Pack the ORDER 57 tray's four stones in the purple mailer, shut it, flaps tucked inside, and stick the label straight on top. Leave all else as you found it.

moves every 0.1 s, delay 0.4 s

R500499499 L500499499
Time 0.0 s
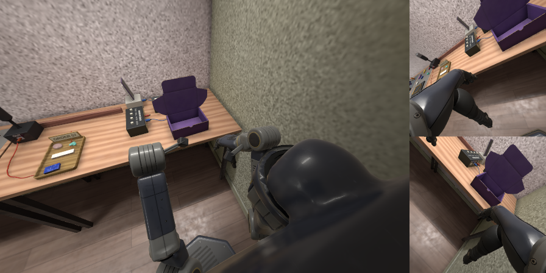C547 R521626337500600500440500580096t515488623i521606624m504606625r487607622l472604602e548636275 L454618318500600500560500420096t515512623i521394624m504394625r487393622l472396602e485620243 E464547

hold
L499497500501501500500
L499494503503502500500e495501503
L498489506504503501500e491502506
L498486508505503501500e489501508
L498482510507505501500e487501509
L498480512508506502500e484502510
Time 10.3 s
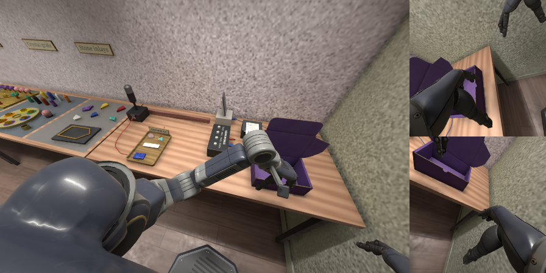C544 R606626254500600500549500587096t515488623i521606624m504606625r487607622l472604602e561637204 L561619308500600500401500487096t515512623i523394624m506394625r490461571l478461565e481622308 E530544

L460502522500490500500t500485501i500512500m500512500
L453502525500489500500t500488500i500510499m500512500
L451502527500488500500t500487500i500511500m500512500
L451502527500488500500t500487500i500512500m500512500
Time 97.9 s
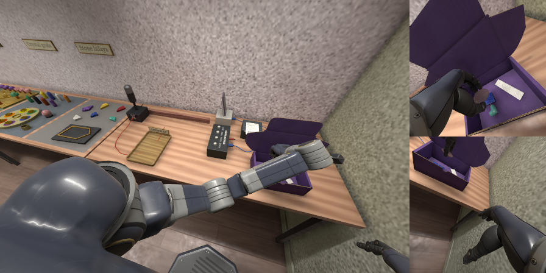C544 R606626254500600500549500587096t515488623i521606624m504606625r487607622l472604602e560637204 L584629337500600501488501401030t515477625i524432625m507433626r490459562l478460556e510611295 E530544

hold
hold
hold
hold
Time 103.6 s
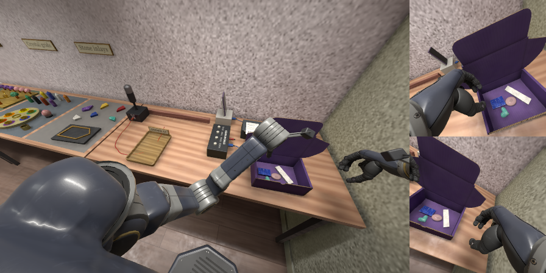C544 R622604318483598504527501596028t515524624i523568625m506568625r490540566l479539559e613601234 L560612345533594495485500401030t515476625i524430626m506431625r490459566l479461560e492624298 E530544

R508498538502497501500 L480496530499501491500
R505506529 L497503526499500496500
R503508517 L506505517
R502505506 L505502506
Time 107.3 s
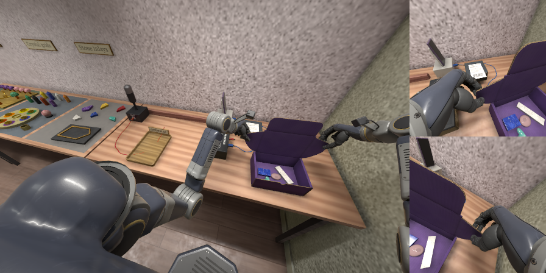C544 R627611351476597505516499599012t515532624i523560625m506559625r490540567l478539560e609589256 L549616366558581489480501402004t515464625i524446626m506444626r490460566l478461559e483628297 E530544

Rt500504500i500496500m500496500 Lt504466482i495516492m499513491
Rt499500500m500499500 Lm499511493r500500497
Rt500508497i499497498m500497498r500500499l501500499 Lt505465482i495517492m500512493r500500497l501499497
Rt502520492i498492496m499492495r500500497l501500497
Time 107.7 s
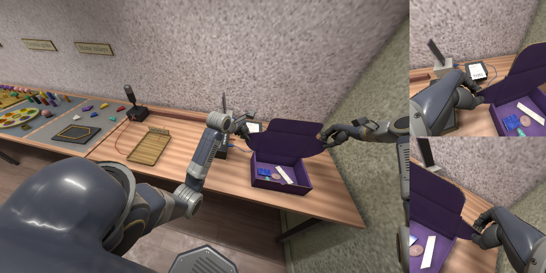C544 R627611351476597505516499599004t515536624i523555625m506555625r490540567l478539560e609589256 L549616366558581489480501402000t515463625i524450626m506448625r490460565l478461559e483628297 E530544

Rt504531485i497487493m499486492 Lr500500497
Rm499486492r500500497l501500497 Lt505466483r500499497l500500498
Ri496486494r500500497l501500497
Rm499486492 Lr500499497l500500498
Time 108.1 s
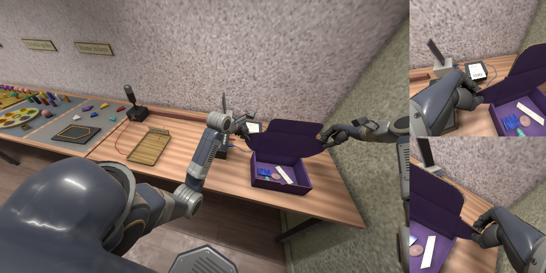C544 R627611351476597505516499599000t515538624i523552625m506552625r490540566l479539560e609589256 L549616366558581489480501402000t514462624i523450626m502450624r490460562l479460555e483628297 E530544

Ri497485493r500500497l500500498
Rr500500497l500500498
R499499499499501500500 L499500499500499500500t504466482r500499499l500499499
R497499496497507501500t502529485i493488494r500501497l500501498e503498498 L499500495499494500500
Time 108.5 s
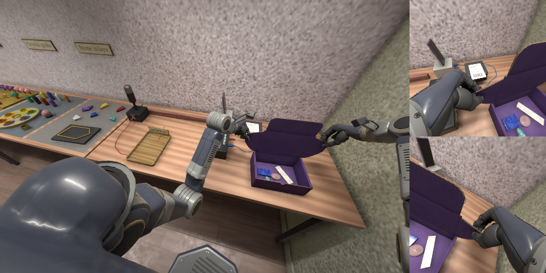C544 R627611351476597505516499599000t516540623i521552625m507552624r490540562l479539556e609589256 L549616366558581489480501402000t515461624i524450626m502450624r490459558l479460553e483628297 E530544

R496498493495513501500 L498500491498488500500
R496499492494516501500 L499500489498485501500
R497499493494516502500i497486494r500501499l500501499 L499500489498484501500
R496498493493516502500 L500500489498484500500
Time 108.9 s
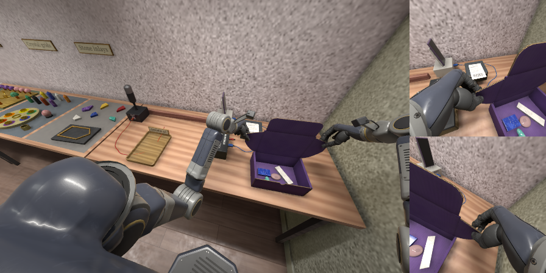C544 R627611351476597504518500598000t517539623i527550624m506551624r490540559l479539553e609588255 L549616366558581490482500402000t514461624i524450626m502449624r490458557l478459551e483628296 E530544

R495498493493517502500 L501500489498484499500
R494499494493516502500i500487493r500501499l500501499 L502500488498484500500t505466483i495518492m503514493r500499499l500499500
R494499494493516503500 L503500488498484500500
R492499495493516503500 L504500489498484499500
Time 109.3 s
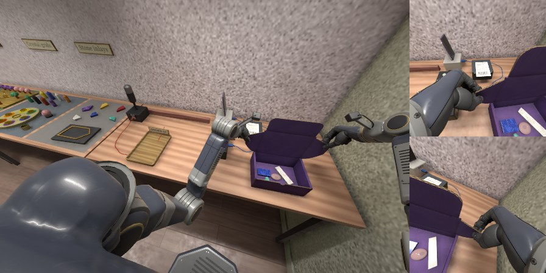C544 R626611348474597501540509591000t514539623i520551625m506552625r490541557l478541552e610589254 L549616362559581501504498400000t514461624i524450626m502449624r490458556l478459551e484630291 E530544

R490499496493516502500t506529485i497489495m498484491r499501499 L506500489498484499500i495518491m499513493
R489499496493516502500 L507500489499484499500
R489499497494516503500 L508500489499485498500m498511494
R489499498494516503500 L509500489499485498500
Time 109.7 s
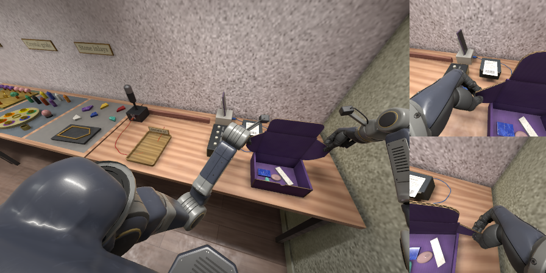C544 R625611345471596499561520577000t514539623i523550624m506553625r490542556l478542551e609588255 L549616359558581513529495405000t514461624i523450626m506448625r490457556l478458551e487630288 E530544

R490499497493516502500 L509500490499484499500
R490500497493516502500e495490511 L509500490499484499500
R490500496493516503500 L509501490499485499500
R490500496494516503500 L509501491499485499500
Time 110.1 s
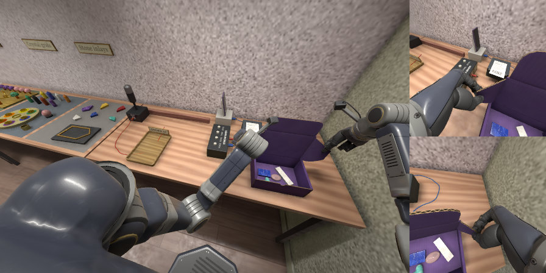C544 R622611343468595497578528557000t515539623i522551625m508552624r490543556l478542551e608586258 L551616355554580526552492415000t516461624i525449626m509449624r490457556l478458551e491628287 E530544

R490501497495516503500 L509501492500484499500
R489501497496516503500 L510502492501484498500
R489501496497517503500 L510502491501484498500
R489502495499517503500 L510503491502484498500
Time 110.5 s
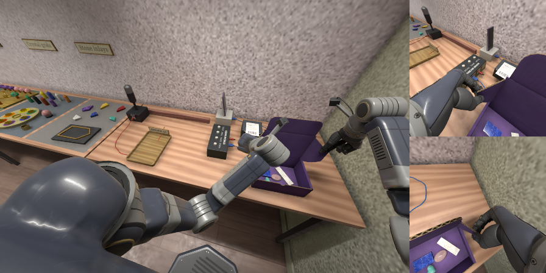C544 R620611342465594497588534532000t515539623i522551624m508552625r490543556l478542551e606584262 L554616352547580538571491431000t516461624i525449626m509449624r490457556l478458551e498625286 E530544

R488503494501516503500t506531485m497483490 L510504491504484498500
R487504493503516503500 L509505491505484497500e515491489
R488505492505515503500 L509506491506485497500e515491484
R488507491508513503500i498489495m499485491 L509508490508486496500t503466482i493520491m497511495e512493483
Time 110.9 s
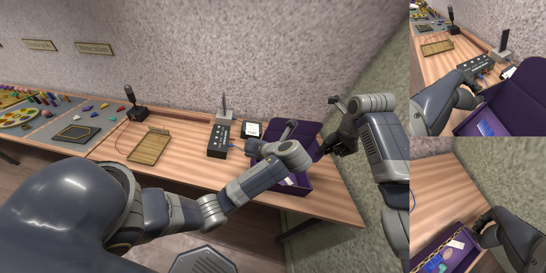C544 R617611340463593503593537507000t515538624i522551624m508553625r490543556l478542551e604584264 L557616349538578551587490451000t516461624i525449626m509449624r490457556l478458551e505620285 E530544

R489508489510512502500 L508510490510488495500e508496483
R490511488512510501500 L505512490512491495500e502501482
R491512488514506501500 L503514490514494496500e497506482
R492515487516502500500e498535467 L501516490515497496500e491511484
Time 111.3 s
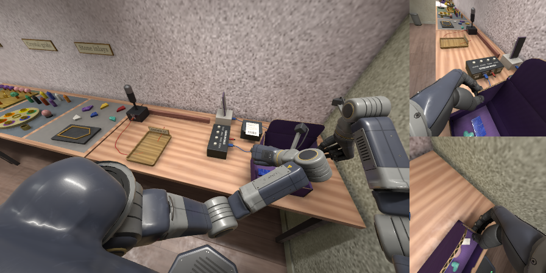C544 R613612338464591519591539488000t514537624i522551624m505552625r490543556l478542551e604592260 L560618346526571565596490472000t516461624i525449626m509449624r490457556l478458551e511617279 E530544

R494516486517499499500 L499518490516500496500e485515488
R496516487515496498500 L497517491516504498500
R497515489513493496500 L495516494515507500500
R499512492511489494500 L493514497513510503500
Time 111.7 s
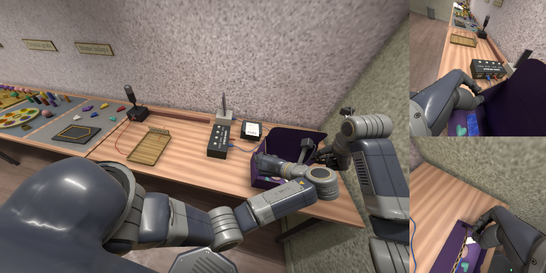C544 R610616333469585542590541483000t515537624i522551624m506552625r490543556l478542551e603606249 L562622342520555581598488483000t516461624i523449626m509449624r490457556l478458551e510619272 E530544

R501510494508488493500 L492511499510512505500
R500506497504491496500 L494507500505508504500
hold
hold
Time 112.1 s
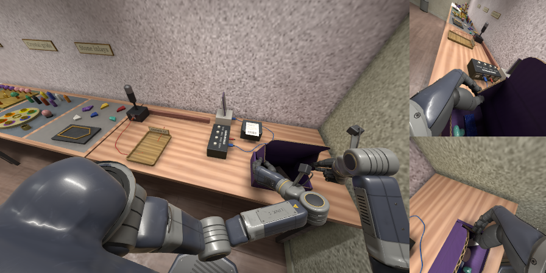C544 R610621329472576558593536497000t515537624i522551624m506552625r490543556l478542551e599619234 L560627339526534590596492475000t516461624i523449626m509449625r490457556l478458551e500627269 E530544

R498501500499499501500t504525489i499492496m499488493 Lt504466482i495519491
Rt501509497i500497499m499496498
Rt500499500i500501500m499501500
Rt500498500i500502500m498502500
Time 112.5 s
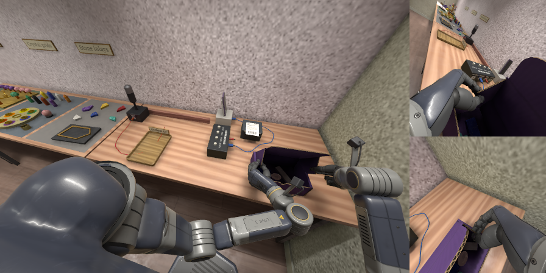C544 R611623327472575560595530508000t515537624i522551624m506552625r490543556l478542551e597622230 L559629338533529590594498467000t516461624i523449626m509449625r490457556l478458551e495630269 E530544

Rt500497500i500503500m500504500
Rt500496499i500504500m500505500
Rt500492500i501513501m500511500r500499504l501498504
Ri501515501m500510501r500499503l500499503
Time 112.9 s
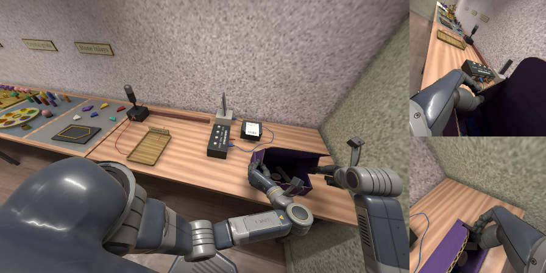C544 R611623327471575560595530508002t515535624i522552624m506553625r490543556l478542551e597622230 L558629338533529590594498467000t516461624i524449626m509449625r490457556l478458551e495630269 E530544

Rt500496501i501513501r500498507l501498506 Lt504465482i494518492m496512494
Ri500504500r500499504l500499503
R499499500i500498500l500500503
Rr500500502l500500502 Li494517492m503508496
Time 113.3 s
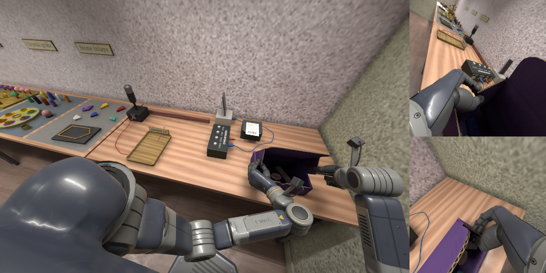C544 R611623327470575559595531508017t515530624i523561625m506561625r490542558l478541553e597621230 L559629338533529590594498466000t516461624i524449626m509449625r490457556l478458551e495630269 E530544

R499498499
R499490493r500500502
R498481487t500505500i500497500m500495500r500500503l501500502 Li495519491m500511494
R498475485500498499500t500506500i500496500
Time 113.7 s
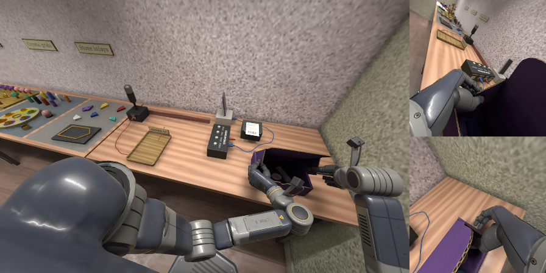C544 R610623327470575559595531508025t515527625i523567625m506566625r490541562l478540557e597621230 L559629338533529590594498466000t515462625i525450626m502450624r490457556l478458551e495630269 E530544

R499473487499496497500i500496500m500494500e513489499
R500472491498492494500t500505500i500496500m500494500e517484501
R501472495498487492500t500505500i500496500m500494500 Li493518492
R501471498498485491500t500505500i500496500m500494500
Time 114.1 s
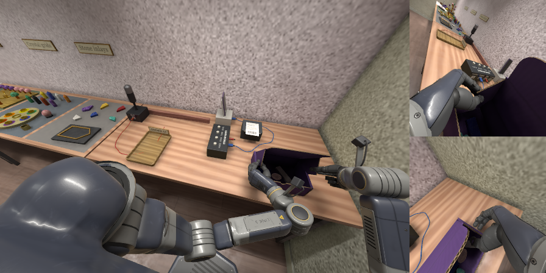C544 R610618324470575559595531509020t515529625i523565625m506564626r490541565l478539559e598620229 L559629338533529590594498466000t516460624i524449626m507448625r490457556l478458551e495630269 E530544

R501471498497485490500t500505500i500496500m500494500
R501472498497485490500t500505500i500496500m500495500
R500472499497485490500t500505499i500495500
R497474500498486491500i500495500e515478503
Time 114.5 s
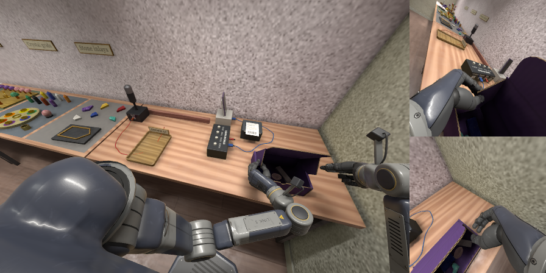C544 R611606320469579553595522522007t515536625i523560625m506556626r490541566l479539560e606613230 L559630338533529590594498466000t517461624i526449626m507448625r490457556l478458551e495630269 E530544

R495477500498486491500t500503500i500495500
R492479501497485490500t500504499i500499499m500497498r500500499l500500499
R488481502497485490500t500510497i499497498m499495497r500500497l500500498
R483483504498485491500l501500497
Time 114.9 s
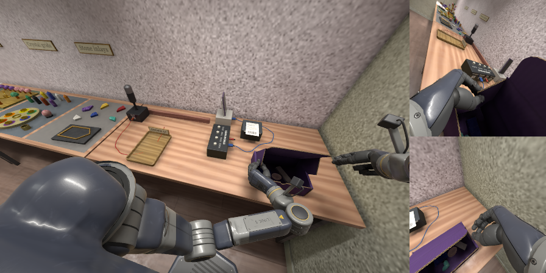C544 R611594319471586542590509542000t515541624i523555625m506551626r490541566l479539560e612603232 L559630338533529590594498466000t517461625i526449626m507448625r490457556l478458551e495630269 E530544

R479485505498485491500t500504499i500499500m500498499r500500497
R475488507497486490500m500498499r500500497l501500498
R471492508497486490500t500504499r500500497l500500498
R469494508498485491500r500501498
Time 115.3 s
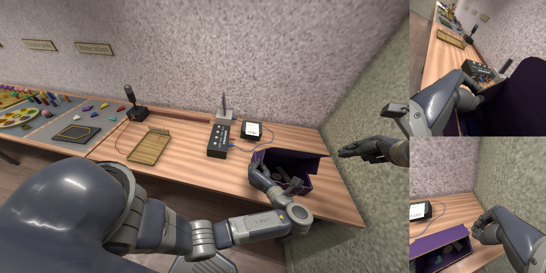C544 R608586320476591533579499561000t515543624i523552625m506551625r490541565l478539559e616596235 L559630338533529590594498466000t517461625i526449626m507448625r490457556l478458551e495630269 E530544

R468495508498485491500l500501499e499487514
R467496509498485490500e499485515
R466495509498486490500
R466496508497486491500
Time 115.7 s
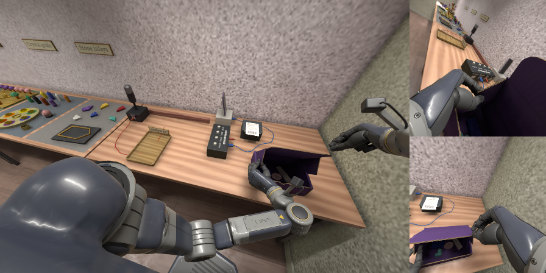C544 R597582322483595524563491577000t515543624i524553625m506551625r490540561l479540556e616590241 L559630338533529590594498466000t517461625i526449626m507448625r490457556l478458551e495630269 E530544

R467496508497485491500
R467497509497485491500
R468499508498486491500
R471505507499492494500e493492514
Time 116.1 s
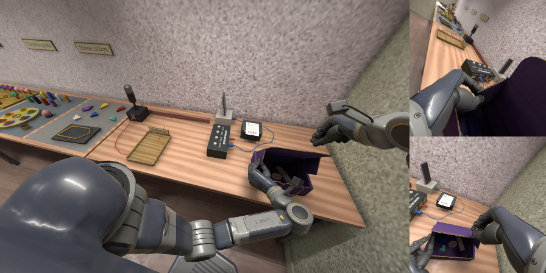C544 R584580326493598518543486589000t515543624i524553625m506551625r490541561l479540555e615584249 L559629338533529590594498466000t517461625i526449626m507448625r490457556l478458551e495630269 E530544

R476509505e494498510
R485507502e495503506 Lt504465481m498510495
hold
hold
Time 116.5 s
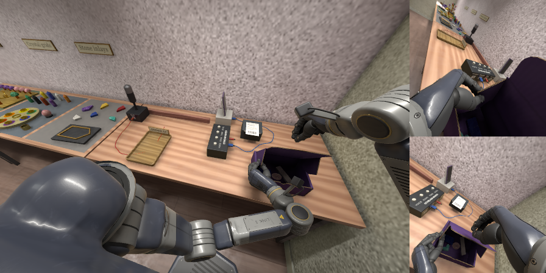C544 R570580329503599514521486597000t515543624i524553625m506551625r490541561l479540555e612579257 L559629338533529590594498466000t517461625i526449626m507449625r490457556l478458551e495630269 E530544

hold
R501509499
R501517499
R501518499
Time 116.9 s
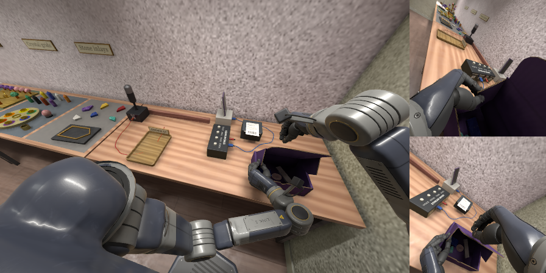C544 R565582330503599514520486597000t515543624i524553625m506551625r490541561l479540555e610579258 L559630338533529590594498466000t517461624i526449626m507448625r490457556l478458551e495630269 E530544

R500514499
R499511498
R498510496499500500500
R498510493498500500500m500496499
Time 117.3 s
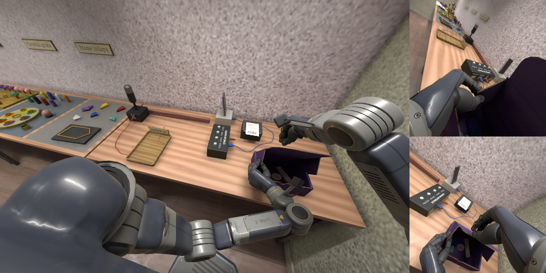C544 R566587330503599514521486597000t515543624i524553625m506551625r490541561l479540555e610584256 L559630338533529590594498466000t517461624i526449626m507448625r490457556l478458551e495630269 E530544

R497511491497500501500t500507497i499497498m500494498
R497513491497500501500i499497499
R497514492497500500500i499498499
R497515493497500500500e501506494
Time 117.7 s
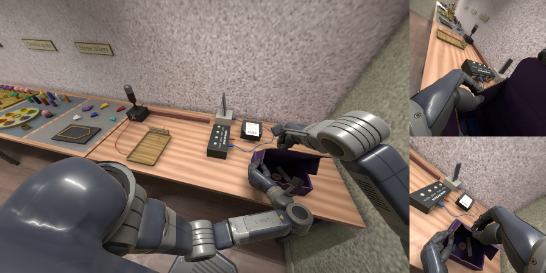C544 R566592329503599513520486597000t515543625i524553625m506551625r490541561l479540555e611587254 L559630338533530590594498466000t517461624i526449626m507448625r490457556l478458551e495630269 E530544

R497515493497500501500e501506494
R498515495
R498516496497500500500t500509497i500498499m499497498
R498516497497500500500t500510497i500497499m499497498r500500499l500500499
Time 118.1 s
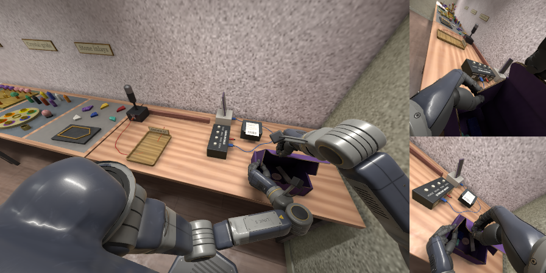C544 R565597325502600509520490597000t515542624i523552625m507550625r490541561l479540555e611590252 L559630338533530590594498466000t517461624i526449626m507448625r490457556l478458551e495630269 E530544

R499513499497501501500t501511497m499496498r500501498
R500498502t501511496i499496499m499495498l500500498 Lt504464480i492518491m498509496
R501483505499500500500t501512495i498495498m500494497r500501498l500501498
R505476511499500500500t501513495m500494497r500501498
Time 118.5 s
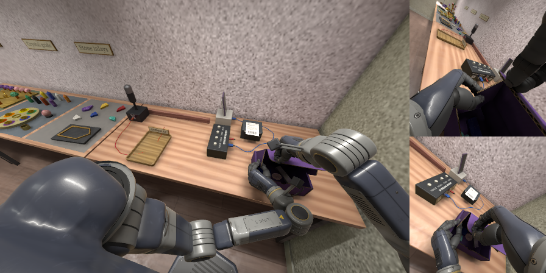C544 R565603323502600506520494598000t516543624i523552625m506549625r490541561l478540555e610593250 L559630338533530590594498466000t517461625i526450626m507449625r490457556l478458551e495630269 E530544

R511476517498500500500t500507497i499498499m500495498
R516481523496500501500m499497498r500499500l501500500e500478512
R520486525495500501500t500507497i500497499r500499501l501499501 L499500499
R520489525495500501500t500509497i499496499m499496498
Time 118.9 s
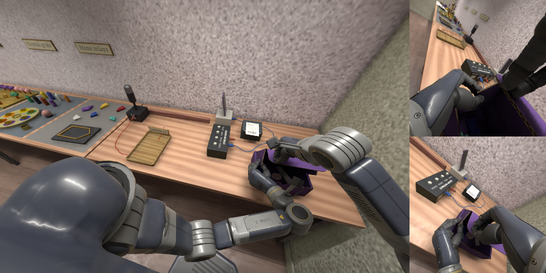C544 R566600325501600504521496598000t516544624i523552625m506550625r490542558l478541553e610589254 L559629338533529590594498466000t516460624i525449626m506448625r490457556l478458551e495630269 E530544

R517491522496500501500t500510497m500495498
R510494513t501511496i499495498m500495497r500500499l500501499
R503498503499500500500t500503499i500499499m500498499r500501498l500501498
Rr500500499l500500499
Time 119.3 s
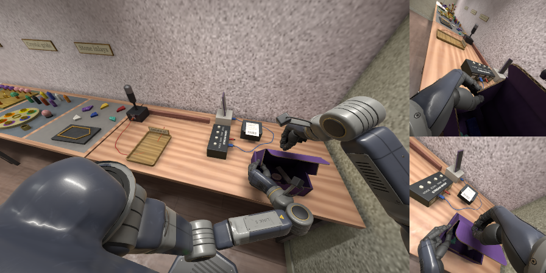C544 R574594335499600497521503598000t516544624i524553625m506550625r490542558l479541553e609581259 L559630338533529590594498466000t516460624i524448626m506448625r490457556l478458551e495630269 E530544

Rr500500501l500499501
Rt500503499m500499499r500499502l501499502
Rr500500502l501500502
R498500500r500500502
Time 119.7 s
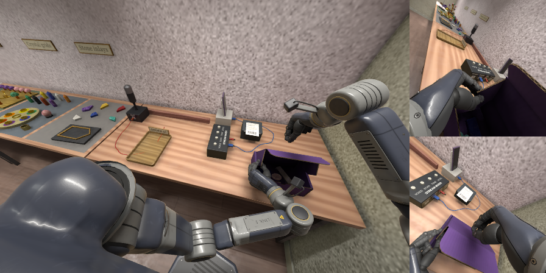C544 R578592339498600493521507598000t516544624i524553625m506550625r490542557l478541552e608579261 L559630338533529590594498466000t516460624i524448626m506448625r490457556l478458551e495630269 E530544

Rl500500501
hold
hold
Rt500501500i500501501
